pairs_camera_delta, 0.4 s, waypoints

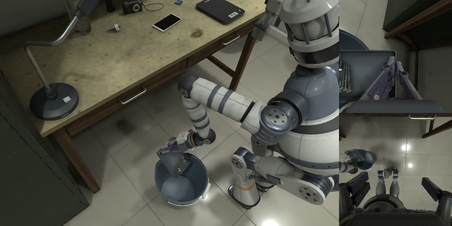R 380 -317 922, -5 59 81, 76 -50 41, 120. L -20 166 1121, -79 30 54, -52 -80 -32, 2. Camera 1443, 4 -59 -81

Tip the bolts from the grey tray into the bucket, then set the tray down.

R: position x=+0 y=+0 z=+0 rotation rx=+0.0 ry=+0.1 rz=+0.0 | L: position x=+25 y=+32 z=+23 rotation rx=+12.2 ry=-7.0 rz=+12.5 grip=-2
